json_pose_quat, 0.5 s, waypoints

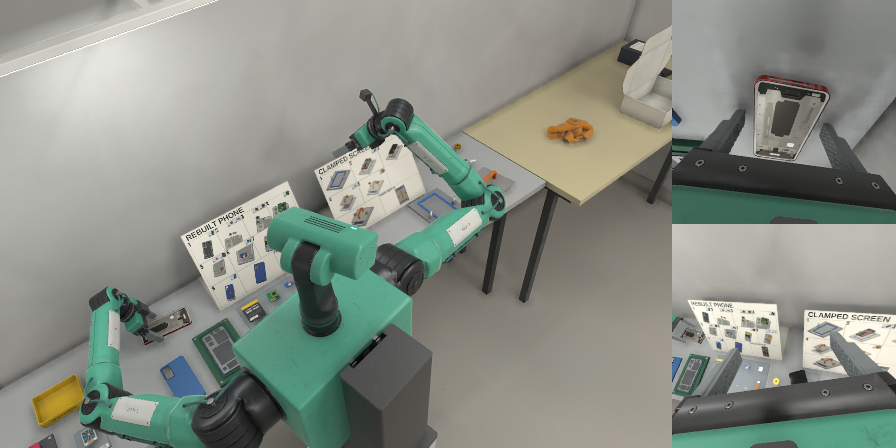R 442 -490 475, 75 14 -65, 14 -99 -5, 110. L 719 177 19, -12 -36 -93, 95 -30 0, 93. Base. Camera -428 334 1357, 54 -45 -71, -71 -70 -9
{"right": {"position": [0.442, -0.490, 0.475], "rotation": [0.050, -0.907, -0.054, -0.415], "gripper": 0.110}, "left": {"position": [0.719, 0.177, 0.019], "rotation": [0.113, 0.792, 0.580, -0.155], "gripper": 0.093}, "base": [0.000, 0.000, 0.000]}

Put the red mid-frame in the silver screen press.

{"left": {"position": [0.718, 0.176, 0.019], "rotation": [0.113, 0.792, 0.580, -0.153], "gripper": 0.085}}
